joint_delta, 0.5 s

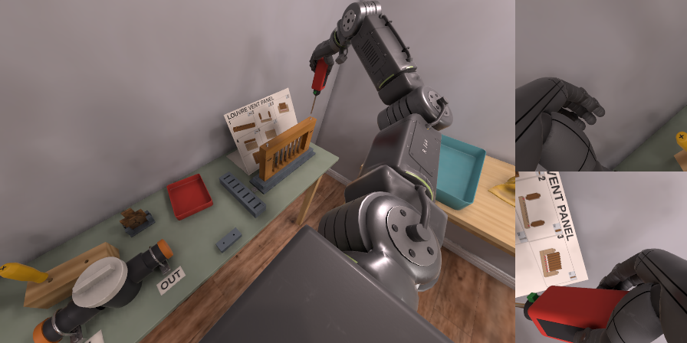R joints 110 86 -80 64 75 -70 -45, 453 -720 1223, 7 -55 -83, 99 15 -2, 35, tips 14 15 104, 17 63 105, 3 62 105, -11 62 102, -24 61 92. L joints 110 77 -85 110 81 -72 29, 517 347 1214, 14 -1 -99, -99 9 -14, 63, tips 13 -2 104, 18 -77 105, 4 -77 105, -11 -77 102, -23 -76 91. Torso joints 769. Base. Head -44 47. Camera 110 -57 1438, 49 -47 -74, -70 -72 0

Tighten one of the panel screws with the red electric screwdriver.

R484513493516504516507486t502546478i500474491m501486496r501494499l501498500 L500501500500500500500500t501501500i500500500m500500500r500500500l500498499 B500500500
